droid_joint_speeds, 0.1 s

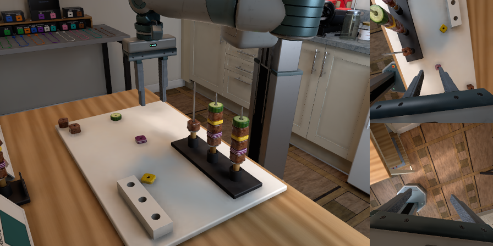R joints -19 128 24 123 -58 72 -130, 449 -368 294, 0 0 -100, -14 -99 0, 128. L joints 96 75 -92 112 -87 93 -38, 501 468 158, -1 0 -100, 97 25 -1, 50. Torso joints 723. Base. Camera 591 1272 496, -20 -87 -46, -98 21 1

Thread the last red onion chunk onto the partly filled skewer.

[0.00, 0.00, 0.00, 0.01, -0.01, -0.01, 0.01, 0.00, -0.24, -0.23, -0.22, -0.22, -0.19, -0.41, -0.09, 0.61, 0.005, 0.000, 0.000, 0.00]
